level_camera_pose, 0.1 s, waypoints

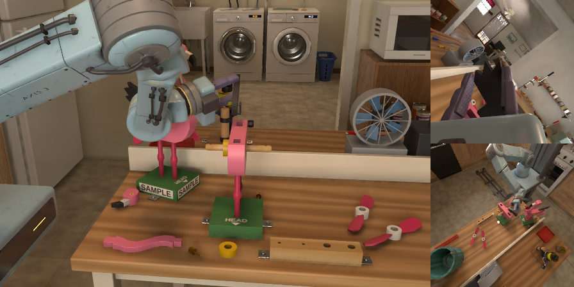R 34 219 911, 85 -24 47, 0 -89 -46, 41. Base. Camera 518, 0 37 93, 100 1 0
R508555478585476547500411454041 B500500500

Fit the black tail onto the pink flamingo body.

R510557479585473546496411454028
